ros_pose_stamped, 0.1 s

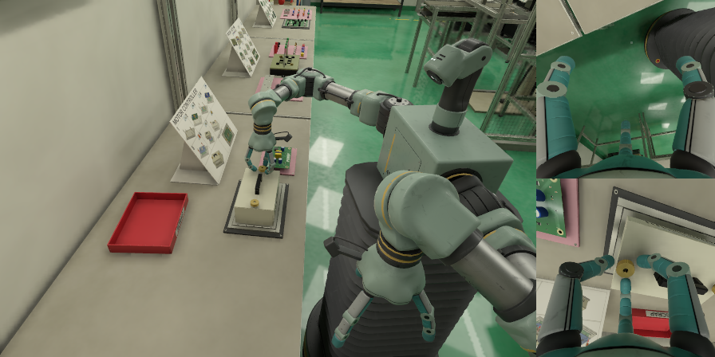R 443 -300 111, 0 0 -100, 43 90 0, 38, tips 0 -27 147, 23 13 146, -23 14 147. L 299 397 311, 0 0 -100, 0 -100 0, 142, tips 0 82 147, 71 -41 147, -71 -41 147. Base. Camera 504 694 823, -7 -79 -61, -100 7 1
right_pose: {position: {x: 0.4434, y: -0.3000, z: 0.1111}, orientation: {x: -0.223, y: -0.975, z: 0.001, w: 0.001}}
right_gripper: {position: 0.0376}
right_thumb: {thumb_x: 0.0000, thumb_y: -0.0269, thumb_z: 0.1468}
right_index: {index_x: 0.0232, index_y: 0.0129, index_z: 0.1460}
right_middle: {middle_x: -0.0233, middle_y: 0.0135, middle_z: 0.1467}
left_pose: {position: {x: 0.2989, y: 0.3966, z: 0.3109}, orientation: {x: 1.000, y: 0.000, z: -0.001, w: 0.001}}
left_gripper: {position: 0.1421}
left_thumb: {thumb_x: 0.0000, thumb_y: 0.0820, thumb_z: 0.1466}
left_index: {index_x: 0.0711, index_y: -0.0410, index_z: 0.1465}
left_middle: {middle_x: -0.0711, middle_y: -0.0411, middle_z: 0.1465}
base: {forward: 0.0000, left: 0.0000, turn_left: 0.000}

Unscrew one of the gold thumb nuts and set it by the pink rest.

right_pose: {position: {x: 0.4435, y: -0.3005, z: 0.1110}, orientation: {x: -0.417, y: -0.909, z: 0.001, w: 0.002}}
right_gripper: {position: 0.0374}
right_index: {index_x: 0.0235, index_y: 0.0131, index_z: 0.1461}
right_middle: {middle_x: -0.0233, middle_y: 0.0131, middle_z: 0.1465}
left_pose: {position: {x: 0.2990, y: 0.3967, z: 0.3109}, orientation: {x: 1.000, y: 0.000, z: -0.002, w: 0.001}}
base: {forward: 0.0000, left: 0.0002, turn_left: 0.001}
